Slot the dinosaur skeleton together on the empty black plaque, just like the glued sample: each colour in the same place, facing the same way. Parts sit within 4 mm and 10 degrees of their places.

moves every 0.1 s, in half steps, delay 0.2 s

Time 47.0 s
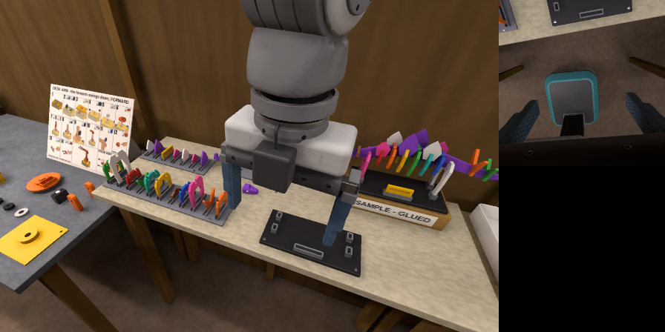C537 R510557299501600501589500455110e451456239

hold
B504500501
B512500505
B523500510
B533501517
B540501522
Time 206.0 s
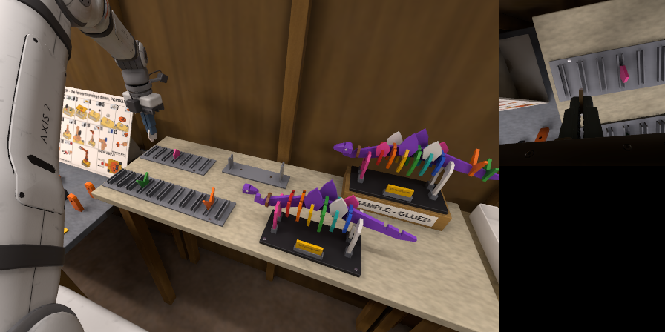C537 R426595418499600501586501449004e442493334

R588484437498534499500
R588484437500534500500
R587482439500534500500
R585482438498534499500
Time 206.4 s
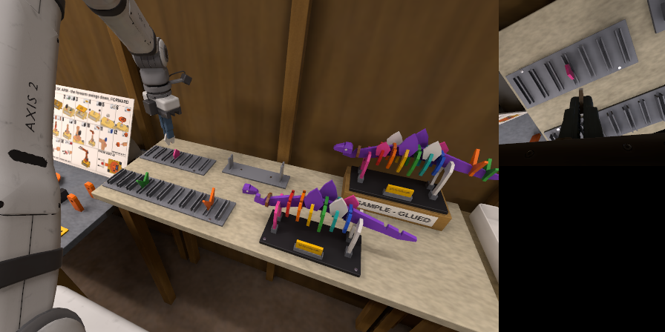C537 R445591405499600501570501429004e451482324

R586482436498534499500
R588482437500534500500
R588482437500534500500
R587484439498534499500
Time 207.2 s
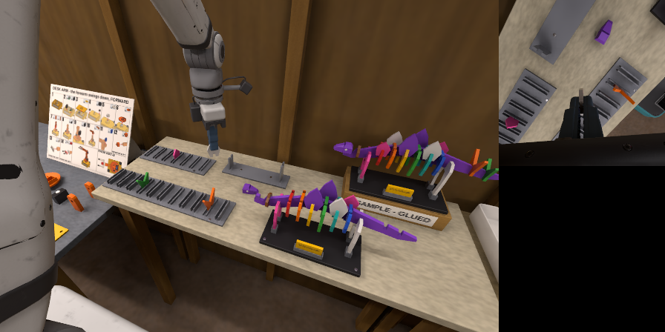C537 R482584378499600501526501403004e467468304

R587484439500534500500
R588484437500534500500
R588482437498534499500
R587482439498534499500
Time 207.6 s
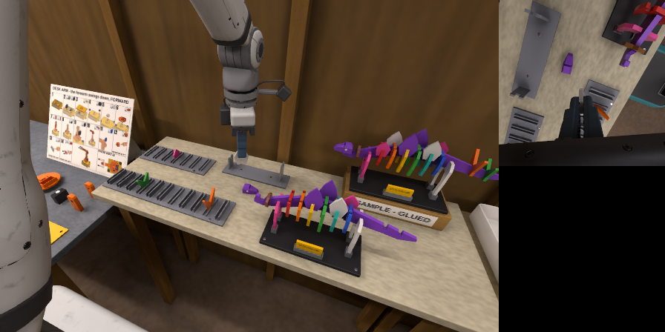C537 R501581365499600501501501400004e473465295

R587484439498534499500
R585486441498532499500
R578490445498530499500
R557504458498522499500
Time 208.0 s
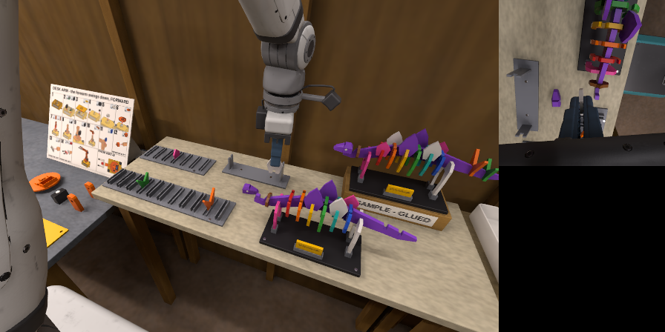C537 R520577352499600501476501403004e478464289

R537516476500514500500
R517518492
R504510498
R498504499
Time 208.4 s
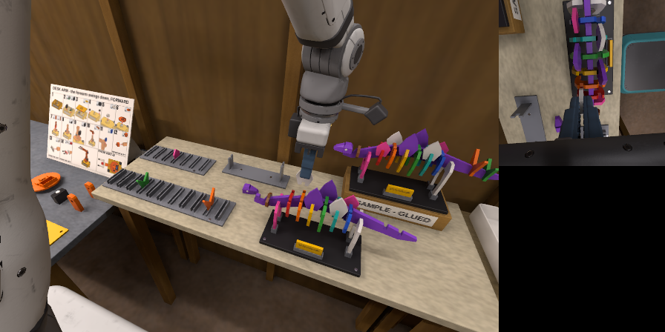C537 R531578344499600501462500407004e482464288

hold
hold
hold
R500502500
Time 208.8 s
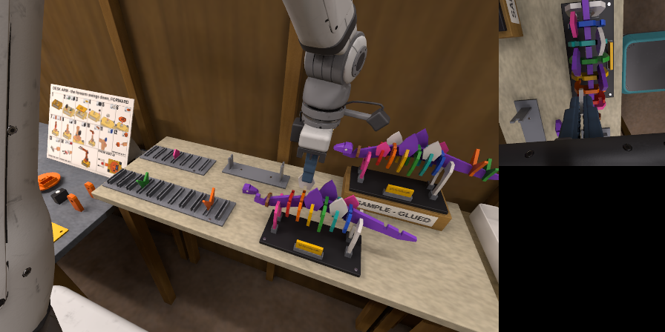C537 R531580344499600501462500407004e482464288

R500506500
R500508500
R500510500
R500512500
R500512500
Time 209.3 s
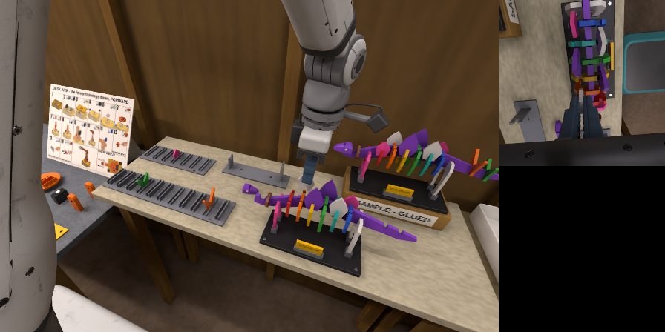C537 R531581344499600501462500407004e483465289

R500510500
R500510500
R500512500
R500512500
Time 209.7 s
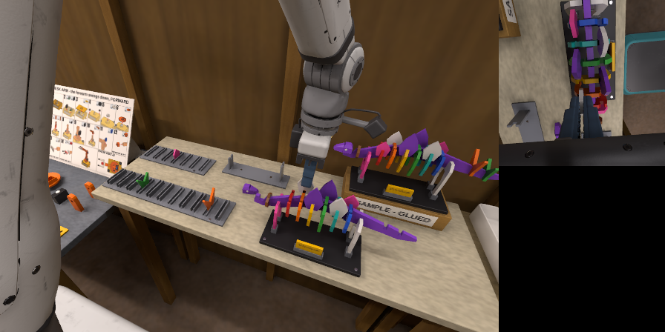C537 R531583344499600501462500407004e484466290

R500510500
R500510500
R500510500
R500506500
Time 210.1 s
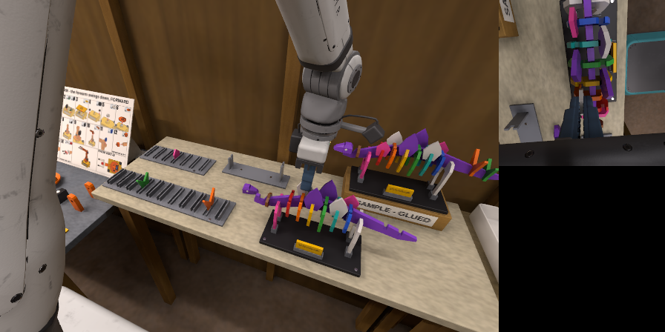C537 R531586344499600501462500407004e485466291

hold
hold
R500500500500502500515
R500500500500502500509
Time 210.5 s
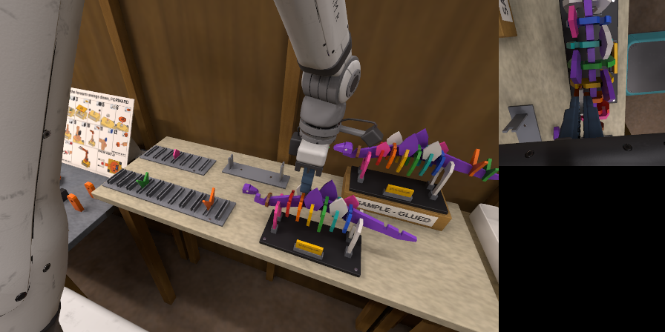C537 R531587344499600501462500407004e485467291

hold
hold
hold
hold
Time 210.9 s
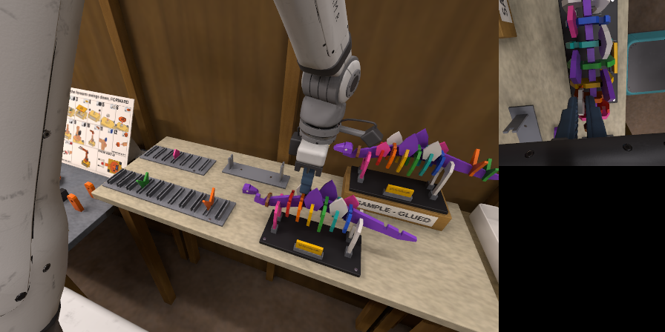C537 R531587344499600501461500408013e485467291

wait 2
R499470502
R495444504500498500509
R482440513500492500500
R469458523500484500500
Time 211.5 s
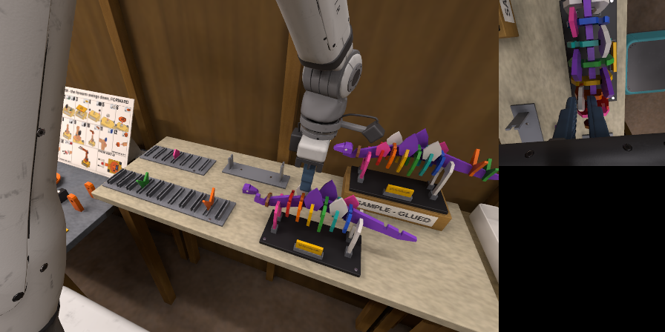C537 R531581345499600501462501408013e483465289

R450486541500474500500
R432510554500466500500
R423522560500462500500
R422524562500462500500
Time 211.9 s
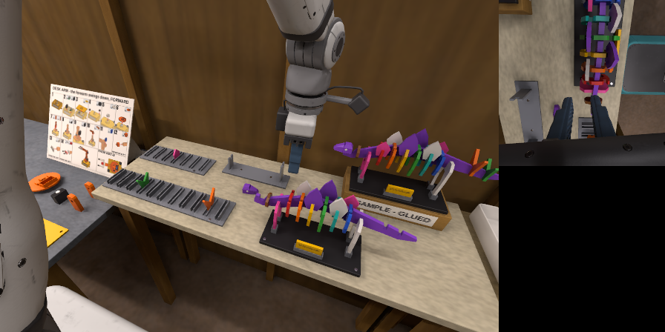C537 R520577352499600501479501402022e478464290

R421524561502462501500
R421522561502460501500
R422522562502460501500
R422522562500462500500
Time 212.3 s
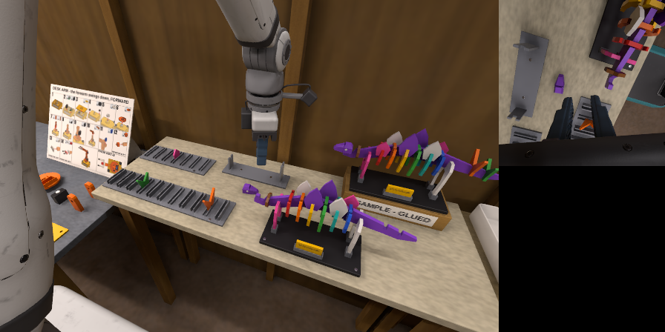C537 R503582366500600501508501400022e473466298

R421524564500462500500
R420524563502460501500
R421522561502460501500
R422522562502462501500
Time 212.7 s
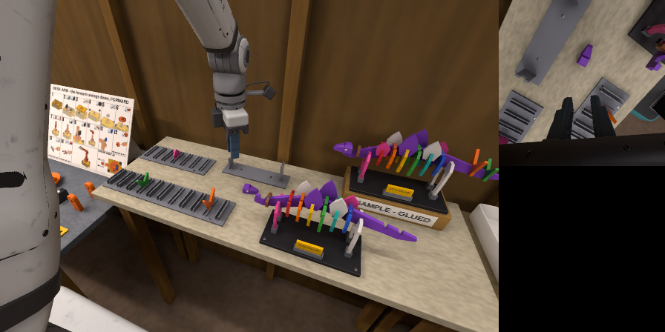C537 R486587379500600500537500407022e468471308

R422524562502462501500
R422524562500462500500
R421522561500462500500
R421522561502460501500
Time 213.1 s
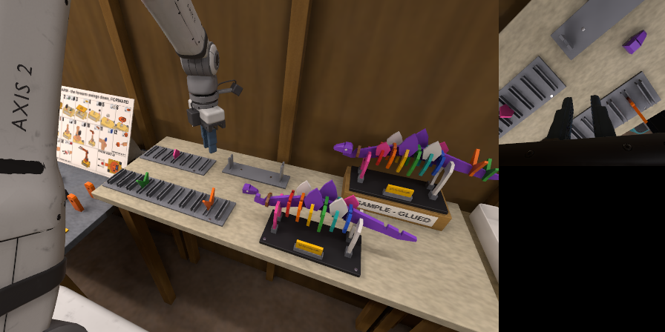C537 R469592393500600500562500421022e461477319

R422522562502460501500
R422522562502462501500
R422524562500462500500
R427526558500464500500
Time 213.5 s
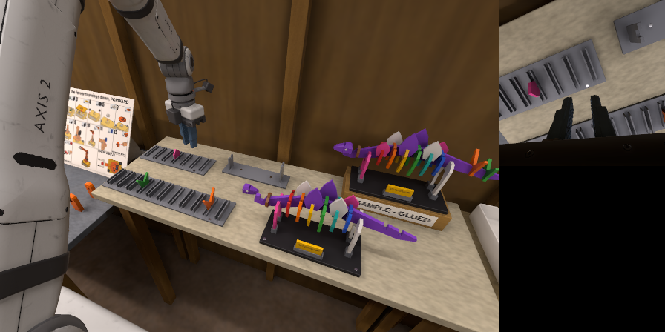C537 R452597406500600501582500443022e453486329

R446532544502472501500
R464534527502482501500
R484524514
R495512504
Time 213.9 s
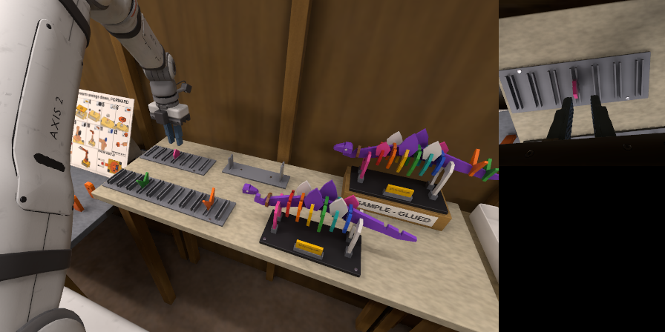C537 R440604415500600500592500461022e447495337

R501504498
hold
hold
R500510500
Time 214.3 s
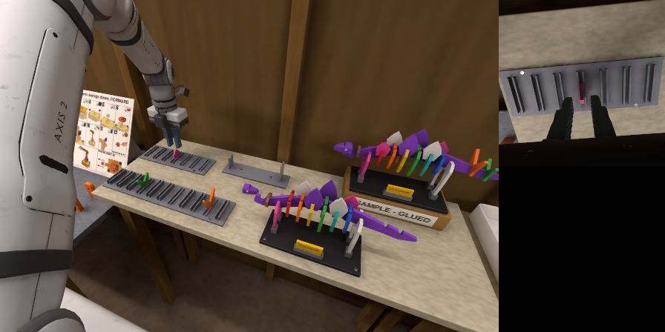C537 R440606416500600501592500462022e447497337

R500522500
R500530500
R500530500
R501518498
hold
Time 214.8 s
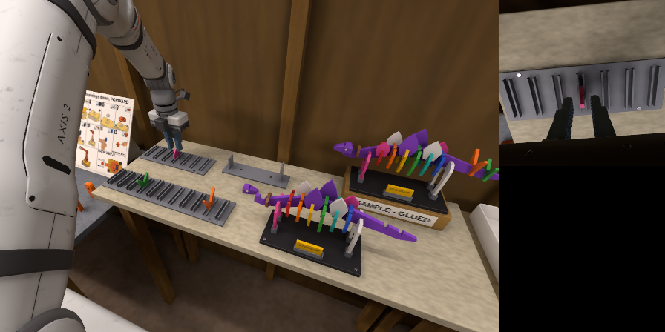C537 R440610416500600501592500462022e447499339

R500498500
R500500500499500502478
hold
R500500500
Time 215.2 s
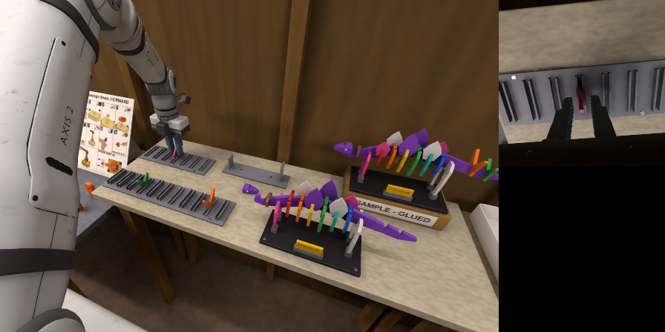C537 R440612416500600501592501462022e447500340

hold
hold
hold
hold
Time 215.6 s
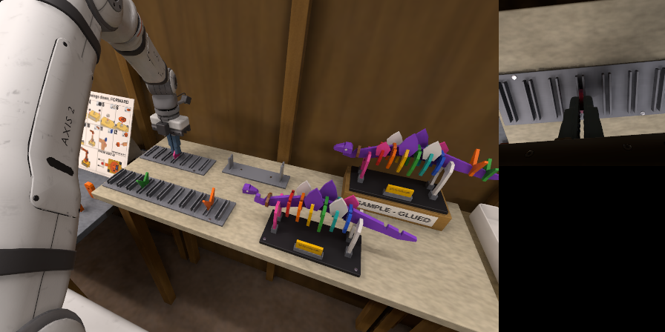C537 R440612416499600500592501462004e447500340

hold
R501470498
R506440494500502500500
R519430481500510500500
R534442469500518500500
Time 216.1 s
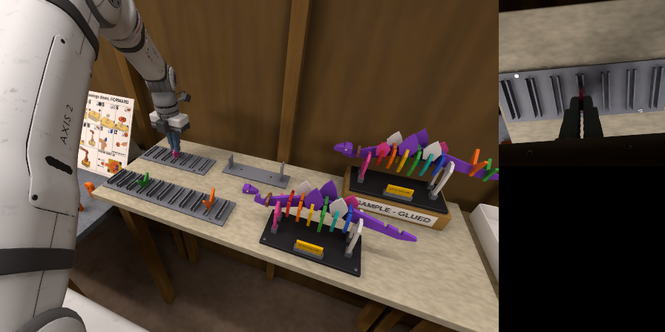C537 R440606416499600500592501461004e447496337

R551458454500528500500
R565472439500536500500
R571480434498538499500
R571480434498538499500
